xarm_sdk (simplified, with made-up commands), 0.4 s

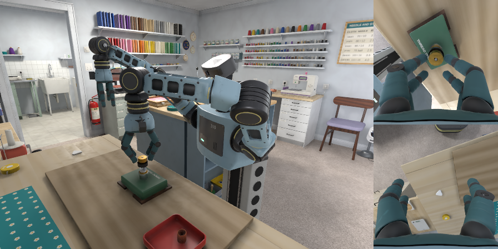R 522 -205 209, 0 0 -100, 0 100 0, 112, tips 19 -66 131, 19 66 131, -19 66 131, -19 -66 131. L 479 166 108, -1 0 -100, 99 -16 -1, 29, tips 19 23 131, 19 -23 131, -19 -23 131, -19 22 131. Base. Camera 618 721 384, -44 -84 -31, -89 46 1
right.set_servo_cartesian([521.6, -204.8, 209.0, 180.0, -0.1, -180.0])
right.set_gripper_position(850)
right.move_thumb(18.6, -65.8, 131.2)
right.move_index(18.6, 65.7, 131.2)
right.move_middle(-18.6, 65.7, 131.2)
right.move_ring(-18.6, -65.7, 131.2)
left.set_servo_cartesian([478.6, 165.9, 107.9, -179.6, -0.1, 80.7])
left.set_gripper_position(224)
left.move_thumb(18.6, 22.7, 130.8)
left.move_index(18.6, -23.0, 131.4)
left.move_middle(-18.6, -23.0, 130.7)
left.move_ring(-18.6, 22.3, 130.7)
base.move(0.0, 0.0, 0.0)

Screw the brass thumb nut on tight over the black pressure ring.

right.set_servo_cartesian([521.7, -204.8, 209.0, 179.9, 0.0, -180.0])
left.set_servo_cartesian([496.0, 172.6, 108.1, -180.0, -0.3, 141.3])
left.set_gripper_position(229)
left.move_thumb(18.6, 22.7, 130.5)
left.move_index(18.6, -22.3, 131.3)
left.move_middle(-18.6, -23.1, 130.6)
left.move_ring(-18.6, 22.6, 130.7)
